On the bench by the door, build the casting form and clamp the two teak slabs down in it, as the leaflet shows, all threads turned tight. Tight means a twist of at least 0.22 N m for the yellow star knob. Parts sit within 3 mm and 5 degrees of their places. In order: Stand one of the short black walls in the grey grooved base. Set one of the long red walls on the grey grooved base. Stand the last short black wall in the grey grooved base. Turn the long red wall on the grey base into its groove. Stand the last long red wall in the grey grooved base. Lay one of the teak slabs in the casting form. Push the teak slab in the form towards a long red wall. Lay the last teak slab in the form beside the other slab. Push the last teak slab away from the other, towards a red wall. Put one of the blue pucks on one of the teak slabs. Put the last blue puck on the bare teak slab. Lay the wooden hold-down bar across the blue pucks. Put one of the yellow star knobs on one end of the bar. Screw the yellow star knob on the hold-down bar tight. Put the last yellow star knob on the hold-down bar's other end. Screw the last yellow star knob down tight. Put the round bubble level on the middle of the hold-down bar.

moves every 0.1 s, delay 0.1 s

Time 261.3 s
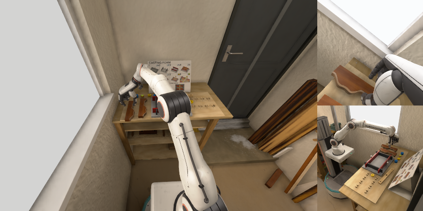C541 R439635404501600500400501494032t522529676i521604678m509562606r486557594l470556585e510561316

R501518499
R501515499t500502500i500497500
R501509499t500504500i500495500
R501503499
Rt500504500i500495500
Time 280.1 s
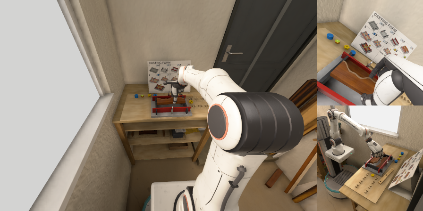C541 R526624409497600500494500600035t521528677i521604678m509564589r486560580l469560572e534534276

R501513499
R501513499
R501510499
R500507499
R500503499
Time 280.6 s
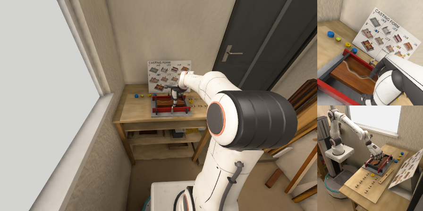C541 R526631409496600499494500600035t521528677i521604678m509564589r486560580l469560572e534535278

hold
hold
R501499498t502517497i502483497r500501499
Rt501506499i501494499r500501500
Rt500499500i500501500r500499500
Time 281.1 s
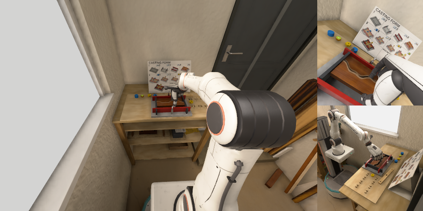C541 R526632409496600499494500600036t521527677i521605678m509564589r486560579l469560572e534535278

Rt500499500i500501500r500499500
Rt500498500i500502500
Rt500498500i500502500
R500499499t500497500i500503500m500498507r500499502l500500503
Rm500499508r500498508l501497507
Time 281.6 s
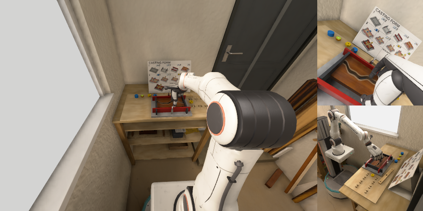C541 R526632409495600500494500600040t521524677i521608678m509564590r486559580l469560573e534535278

Rt500499500m500499508l502495506
Rm500500508l501497506
R500499499499500500500m500499508r500500503l500501504
R500498500497500500500r500500503l500501504
R500497501496500499500m500500503r500500503
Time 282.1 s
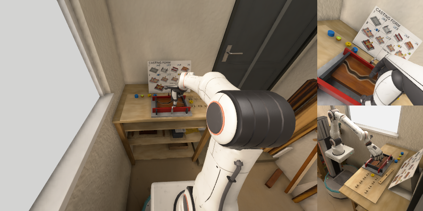C541 R526631409496600497494503600041t521523677i521609678m509562604r486557590l469556583e534535279

R500496501494500499500r500500503
R500495501492500499500r500500503l501499501
R500496501492500498500r500500503l501499501
R500496501492500498500m500500501
R500496501492499498500
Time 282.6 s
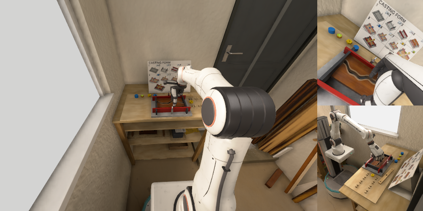C541 R526630409498599484495516599041t521523677i521609678m509562605r486557594l470555584e534537286

R500496501492499498500
R500497500492500499500
R500497500493500499500
R500497501493500498500
R500498500494500499500
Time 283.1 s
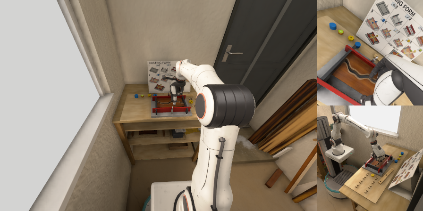C541 R526628409502595469495531595041t521523677i521609678m509562606r486557594l470555584e533541294

R500499500
hold
hold
hold
R502501496
R503503493
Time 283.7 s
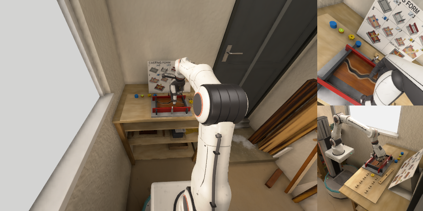C541 R526628409501594467495533594041t521523677i521609678m509562606r486557594l470555584e533542296

R502503490
R500501487
R499499486
R499500487
R500500490
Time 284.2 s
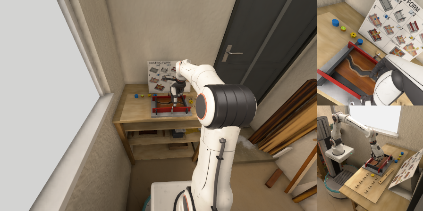C541 R526629403501595468495532595041t521523677i521610678m509562606r486557594l470555584e533539290

R499500493i501499500
hold
R500499497
Ri500499500
hold
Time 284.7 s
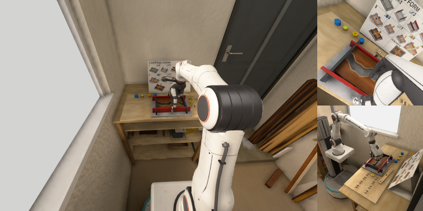C541 R526629401501595468495532594041t521523677i522610678m509562606r486557594l470555584e533538289

hold
R499491500
R494482502501499500500t500504500
R481476509503496500500t500506500
R467477517504494500500t500506500
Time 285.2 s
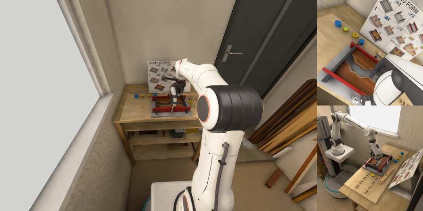C541 R523624402502595469494531595039t521525677i521609678m509562606r486557594l470555584e532538289

R457485522504492501500t500505500i500501500
R453493524505491501500t500505500
R451498525506491501500t500502500i500497500
R451499525506491502500t501508499i501489499m500500497r500500497l500501498
R452499525506491502500t500501500i500495500m499500500r499500500l500500501
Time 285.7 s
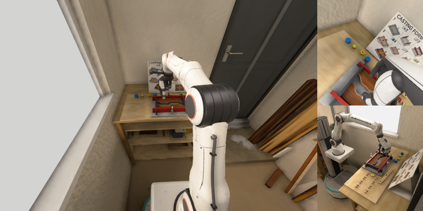C541 R499619416506597477479523595031t521532677i521608678m509562606r486557594l470555584e526544299

R452499525507491503500i500495500l500500501
R452500525507491503500t500501500i500498500m500500501r500500501l500500501
R453500525506491503500t501511498i501489498m500500497r500501497l500501497
R452500526506491504500t500500499i499500500m500500501r500500501l501500500
R453500526507491504500t500496501i499501501m500500501r500500501
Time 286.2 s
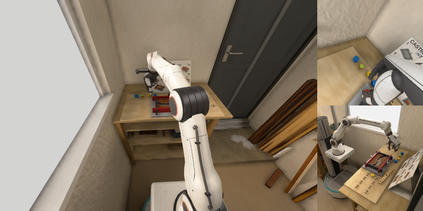C541 R473619430506599488462514591018t522540676i523597677m509562603r486558592l469556583e516555312

R453501526507491504500t499493501i499503501l500499502
R454505525506492504500
R461517522505493503500
R469528518504494503500
R482529511503496503500l501500500
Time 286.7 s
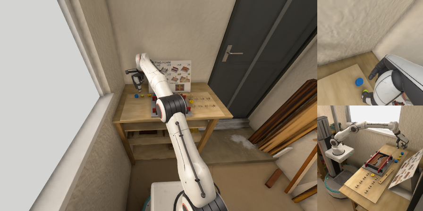C541 R449624444503600497447504585026t521534676i522600678m509562605r486557594l469555585e506575325

R494521505
R500510501
hold
hold
hold
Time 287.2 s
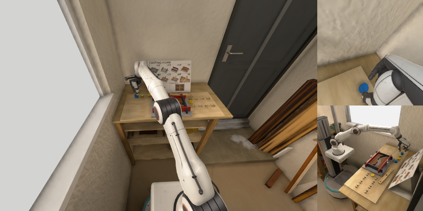C541 R445633446501600499445501584026t521533676i522600678m509562605r486557594l470555585e506575326

hold
hold
hold
R502499499
hold
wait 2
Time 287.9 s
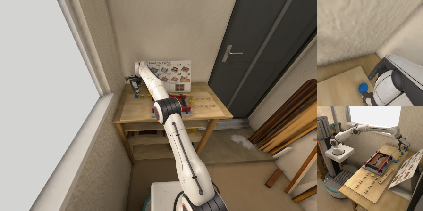C541 R445633446500600499445501584026t521533676i522600678m509562605r486557594l470555585e506575326

R501507499
R501515499501500500500
R501519499
R501516499t500502500i500497500
R501510499t500504500i500495500
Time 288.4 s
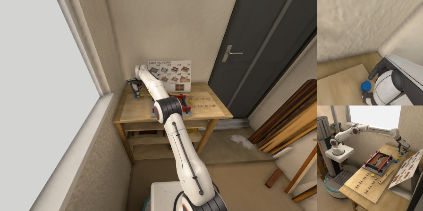C541 R445640446501600500445501584025t521534676i522600678m509562605r486557594l470555585e506574325

Rt500504500
Rt500504500i499495500
R501498499t500503500i499495500
Rt500503500i500495500
Rt500503500i501494500
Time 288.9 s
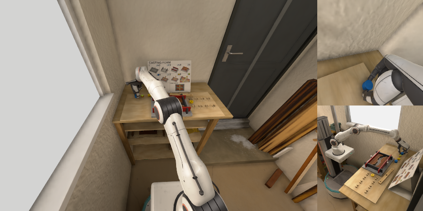C541 R445641446501600500445500584016t521539676i522592679m509562605r486557594l470555585e506574325

Rt500499500i500499499
Rt500504499i500494498m500500499r500500499l500500499
Rt501510498i501489497m500500496r500500496l500500496
Rt501516496i502486496l501500496
Rm500500495r500500496l501501496
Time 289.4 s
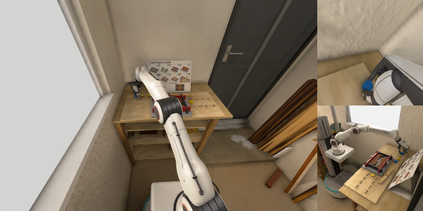C541 R445641446501600500445500584015t521540676i522590678m509562602r486557590l470555582e506574325

Ri502486496m500500495r500500496l501501496
R501497499r500500496
R501490499m500500496r500501496l501501497
R503480498m500500496r500501496l500501497
R509468494500498500500
